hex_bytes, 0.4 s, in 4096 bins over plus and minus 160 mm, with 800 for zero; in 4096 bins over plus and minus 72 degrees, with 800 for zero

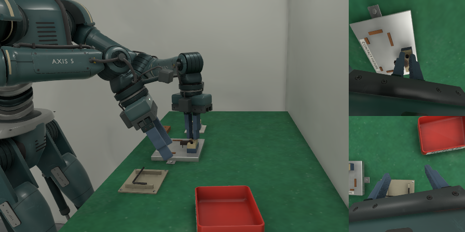R -27 229 684, 48 88 1, 2 0 -100, 80. L 44 282 941, 2 100 -1, 82 -2 -57, 12. Base. Camera 336, -1 23 97, 100 4 0

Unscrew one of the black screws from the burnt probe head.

80080080080080080046580280280B8047FBD11E3A800800800
